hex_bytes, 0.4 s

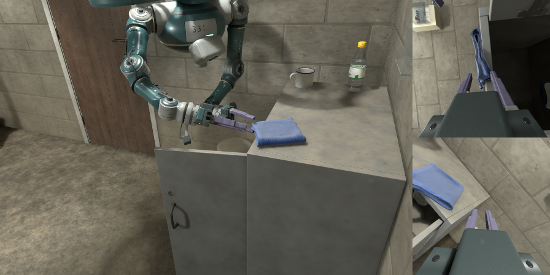R 80 423 804, 95 27 -12, 7 -59 -80, 19. L 138 525 1018, 74 1 -68, -1 100 1, 43. Camera 1435, -3 49 87, 100 7 0

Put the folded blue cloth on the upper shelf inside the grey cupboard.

800800800800800800C1A7F979E7EB8008007FCC4F
